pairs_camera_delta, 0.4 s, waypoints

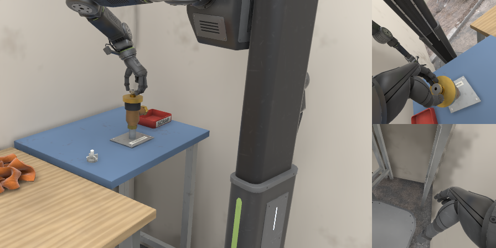R 244 263 1577, -26 96 2, -58 -18 80, 81, tips 13 -10 103, 18 89 104, 3 90 105, -11 90 102, -24 88 86. L -191 -123 1451, -22 89 40, -89 -35 30, 29, tips 13 -19 104, 20 -60 106, 5 -60 105, -9 -33 55, -18 -32 50. Base. Camera 1402, 6 -94 -34

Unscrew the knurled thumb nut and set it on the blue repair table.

R: position x=+0 y=+0 z=+0 rotation rx=+0.1 ry=+0.0 rz=+0.1 | L: position x=-1 y=-1 z=+0 rotation rx=-4.2 ry=+62.7 rz=+22.6 grip=+1 thumb thumb_x=+0 thumb_y=+0 thumb_z=+0 middle middle_x=+0 middle_y=+0 middle_z=+0 ring ring_x=+0 ring_y=+0 ring_z=+0 little little_x=+0 little_y=+0 little_z=+0 | base forward=+0 left=+0 turn_left=+0.0
